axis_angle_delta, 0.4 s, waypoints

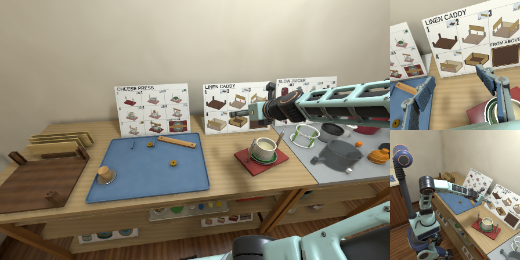R 553 -160 251, 80 11 -59, 12 -99 -2, 95. Base. Head -7 40. Camera 5 125 631, 77 -9 -64, -12 -99 0

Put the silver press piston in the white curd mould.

position: 0.1 14.9 -2.3; rotation: 0.12 -0.18 0.98 4.4; gripper: 8.8
